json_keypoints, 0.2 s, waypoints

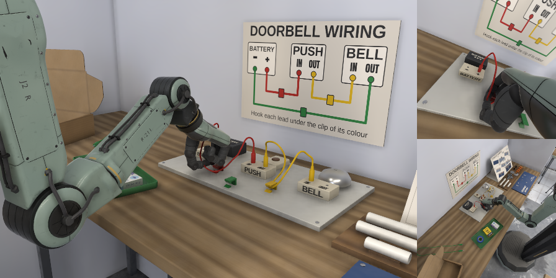R 559 80 22, 6 20 -98, 97 -26 1, 0, tips 23 46 128, 26 62 130, 8 54 76, -14 51 67. Camera -110 -547 377, 71 65 -29, 67 -74 0
{"arm": {"points": [552.1, 56.4, 139.0, 549.8, 82.6, 21.5, 569.1, 77.5, 21.7], "thumb": [22.8, 45.7, 128.1], "index": [26.0, 61.7, 130.2], "middle": [8.3, 53.9, 76.0], "ring": [-13.8, 51.4, 67.1]}}

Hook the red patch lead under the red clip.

{"arm": {"points": [577.5, 69.3, 131.4, 567.0, 75.8, 11.6, 587.0, 75.6, 11.5], "thumb": [23.3, 51.4, 125.7], "index": [27.2, 54.9, 126.3], "middle": [8.3, 53.4, 76.5], "ring": [-13.7, 51.1, 67.5]}}
